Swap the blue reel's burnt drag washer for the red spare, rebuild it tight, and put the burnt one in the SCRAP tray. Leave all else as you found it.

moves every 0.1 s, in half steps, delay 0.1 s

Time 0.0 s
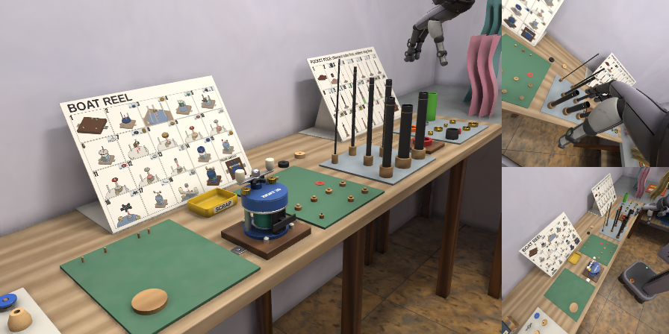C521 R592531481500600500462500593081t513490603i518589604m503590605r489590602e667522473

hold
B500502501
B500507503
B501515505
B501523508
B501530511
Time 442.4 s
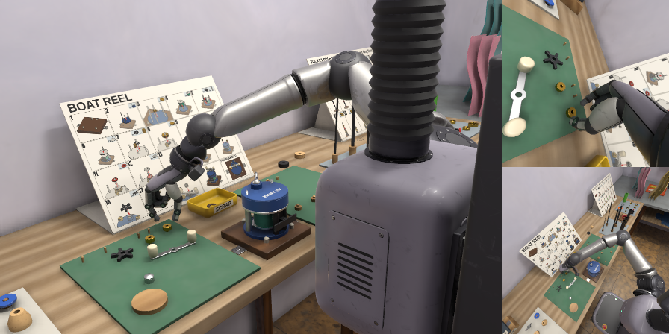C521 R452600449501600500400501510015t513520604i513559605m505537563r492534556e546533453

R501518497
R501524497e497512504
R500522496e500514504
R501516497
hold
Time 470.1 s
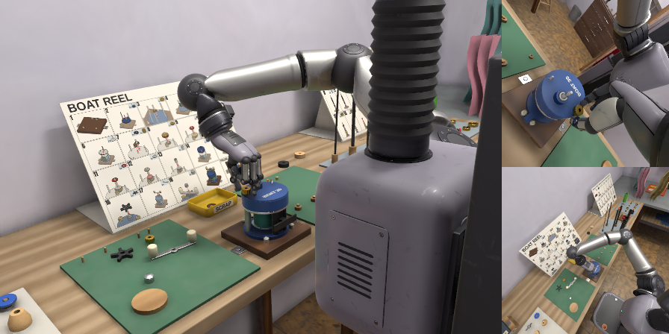C521 R495580436499600500584500446014t512521604i513558606m506537562r492534556e546528451

R500498500500484500500
hold
hold
Rt500503500i500495500
R499500498t500505500i500494500
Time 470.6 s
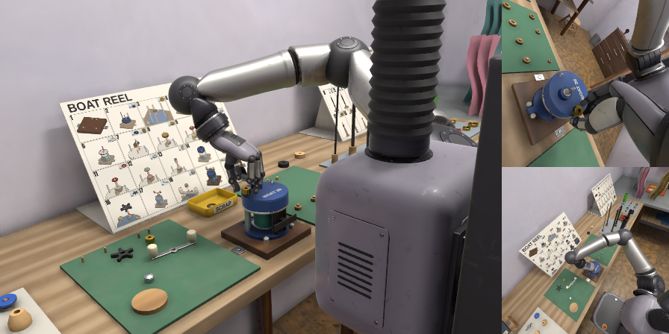C521 R495580436500600500594500465014t512521604i513558606m506537562r492534556e543526449

Ri500494500
R499500498500508500500t500504500i500494500
R499500498500544500500t500504500i500498499
R499500498500584500500t500503499i501494498
R499500498500614500500t501507498i502490497m500500498r500500498
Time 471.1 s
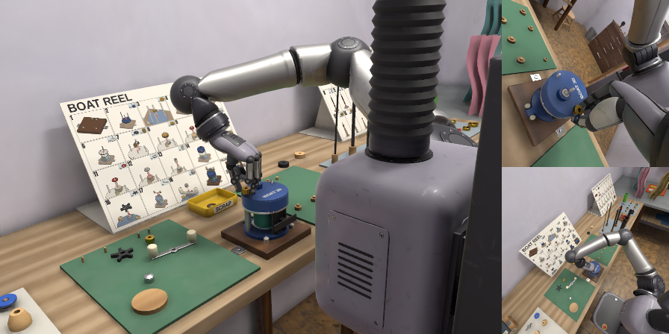C521 R495580436500600500588500453007t512525605i513552606m506537562r492534556e544527449

R499498498500626500500t502510497i502487496m500500497
R497498499500628500500r500500497
R498498501500628500500t503512497i502488496m500500497
R500498500500628500500m500500497r500500498
R500498500500630500500r500500498
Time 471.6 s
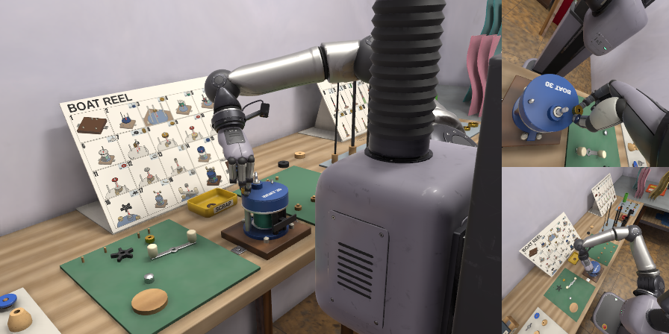C521 R494581436500600501514501401005t511526604i513550605m506537559r492534553e558526452

R502498499498630501500
R502498499498630501500t504511497m500500497r500500498e606496480
R501498497501628502500
R501498497501628502500t505511497r500500498
R500498496501628502500m500500498r500501498
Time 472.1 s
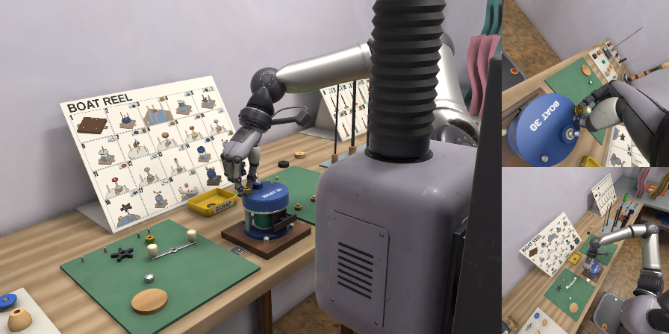C521 R494581437501600501426501433005t510526604i514550606m506537555r492534550e580524449

R500498496499624503500
R502498495501608502500e500398411
R503498496501588502500e498436438
R502498495500574500500t506512496i501489496m500501499r500501499e499472471
R501498497500572500500e492484484
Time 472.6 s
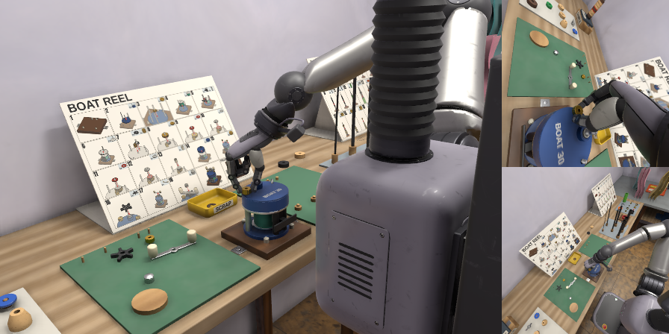C521 R495580437501600500400501509005t511526604i514550606m506537553r492535548e586508434

R501498497503580501500e477474480
R500500496503590501500e462472483
R500500496503602501500e445480498
R498498496503614501500e426494517
R498498496503624501500e405496521
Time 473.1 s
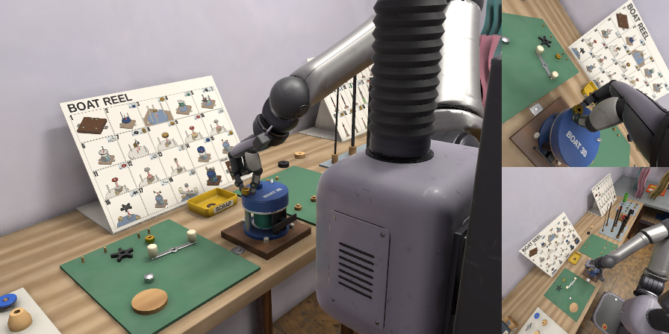C521 R495581437501600499427501568005t513526604i513551606m506538553r492536547e581503431

R498498496503628501500e389484498
R497498495502602499500
R497498495504560498500
hold
hold
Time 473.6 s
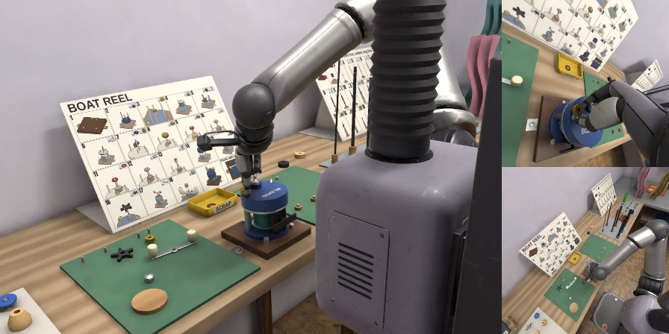C521 R495581436500600500491500600005t513526604i513551606m506538553r492536547e562500431

hold
Rt502510497r500501499
Rt501505499i501495499
Rt500499500i500501500r500499500
Rt500498500i500502500r500499501
Rt501497500i500502500
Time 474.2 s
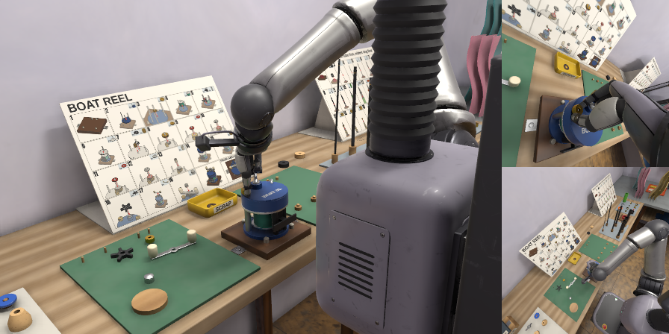C521 R495581437500600500493500600007t513526604i513552606m506538553r492536547e561500430

Rt501496500i500503500
hold
R499498498t500499500i500502499
Ri500503499m500499504r500499503
Rt499500500m500500505r500499504
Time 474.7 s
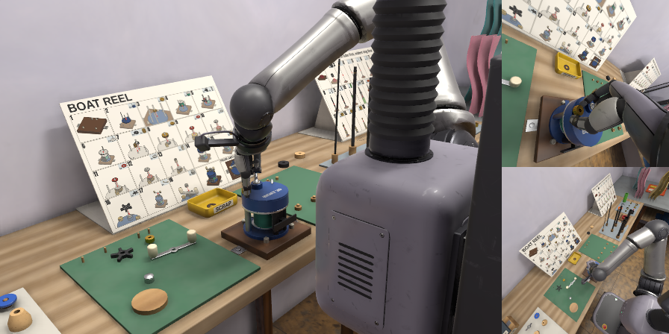C521 R495580436500600500492500600013t514522604i513556605m506538553r492535548e561500430

Ri500501500m500500505r500498505
R500500500500472500500t499499500m499500505r500499505
R498500501500432500500m499499504e568532537
R500500500498396501500e607572569
R500498500498378501500m500500503r500500501
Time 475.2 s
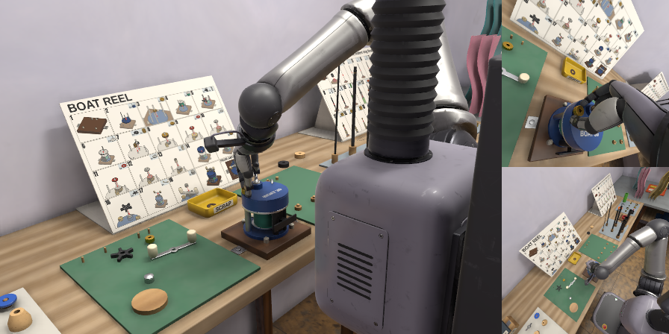C521 R495580436501600500469500595013t513521604i513558605m505537560r492533554e565502432

R499498498500372500500m500500502e618604561
R496498497501372502500
R496500497501374502500
R497500499501378502500
R498498501501380502500
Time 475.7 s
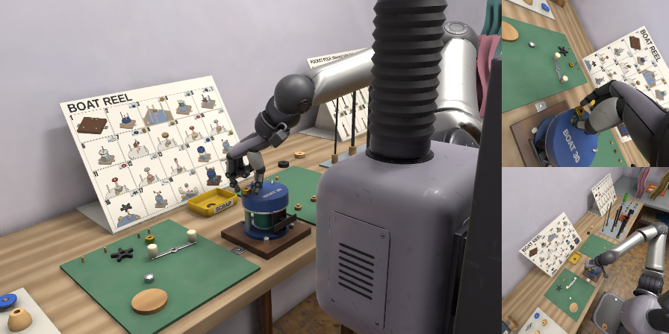C521 R495581436501600499405501530013t513521604i513558605m505536562r492533555e588522445

R496498500501382502500
R496498500501382502500
R497498499501378502500
R499498498501372502500
R498498496498370501500
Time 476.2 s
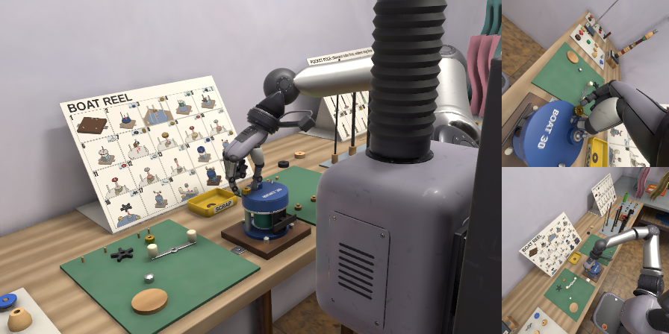C521 R495580437501600501417501444013t513521604i513558605m505536562r492533555e587532451

R497498495498370501500e403506524
R497500495498370501500
R498500496498370501500
R500500496500370500500
R500498496500372500500
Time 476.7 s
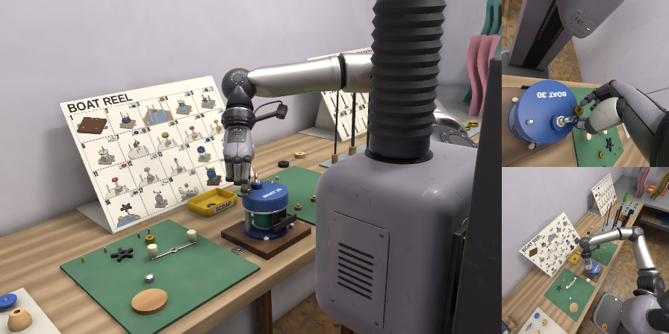C521 R494580436500600500500500400013t513521604i513558605m505536562r492533555e567533455

R501498497500372500500
R501498497500372500500e417486482
R501500497502372499500e427460467
R501498497502384499500
R501498497501424497500e467466474
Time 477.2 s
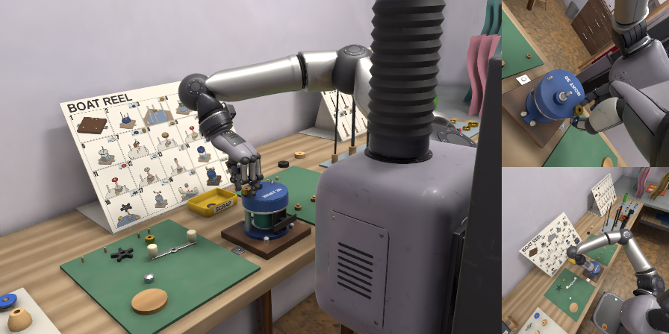C521 R495581436500600500582501443013t513521604i513558605m505536562r492533555e547530452

R502498499499464498500
hold
hold
hold
Rt500504500i500496500
hold
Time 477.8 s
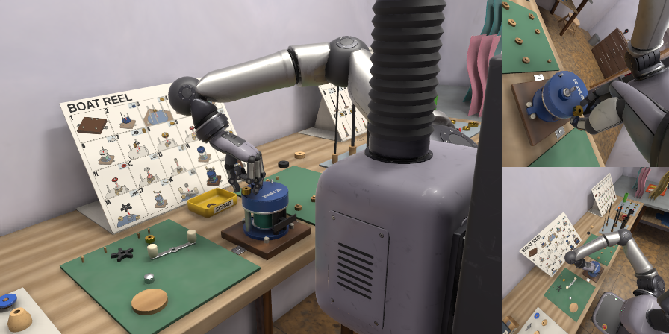C521 R495580436500600500594500465013t513521604i513558605m505536562r492533555e543526449

Ri500496500
R499498498501506502500t500503500i500495500
R499498498501542502500t500503500
R499500498503584501500t500503500
R499500498500614500500i500497499
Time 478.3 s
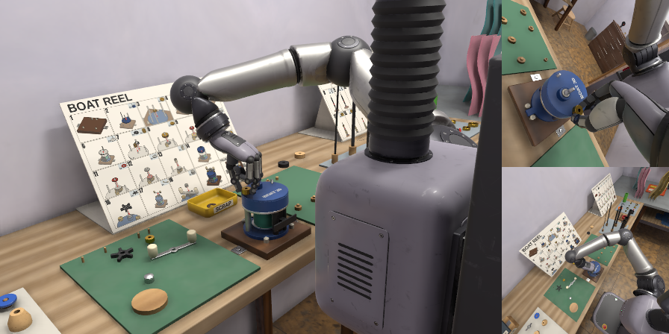C521 R495580436500600500588500453007t513525604i513553606m505536562r492533555e544526449

R497500499500626500500t501506498i501493497m500500498r500501499
R499498498498628501500t502511497i502489496m500500497r500500497
R497498499500628500500e593504511
R499498498500628500500i502489497m500500497r500500498
R500498500498628501500m500500497r500500498
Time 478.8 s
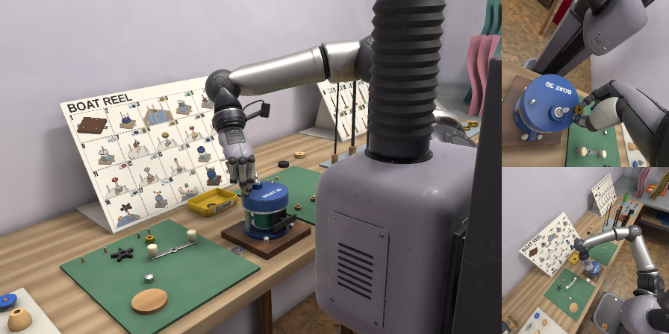C521 R494581436500600501514501401005t512526604i513551605m505537560r492534552e558526452

R500496500498630501500r500500498
R499498498499628503500m500500497r500500498
R499498498501628502500
R499498498501628502500m500500498r500500498
R499498498501628502500t503511497m500500498
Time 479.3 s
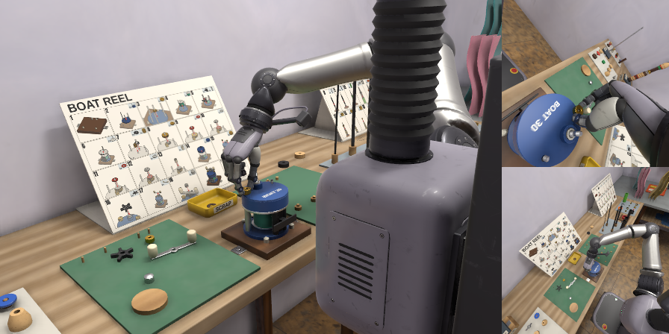C521 R494581437501600501426501433005t512526604i514551605m505537556r492534550e580524449

R498498496499624503500
R501498497498608501500m500501498r500501499e501400412
R501498497500588500500e495436442
R501498497500574500500e498474474
R501498497502572499500e493484486
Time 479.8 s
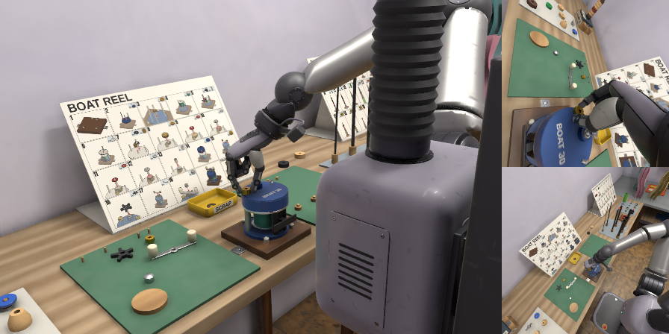C521 R495581437501600500400501509006t511526604i514551605m505538553r492535548e586508434

R501498497503580501500t505511497i501490497r500501499e477476480
R501498497502590499500e461474486
R499498498503604501500e446482500
R499498498503616501500e427494519
R499498498503624501500e405496521
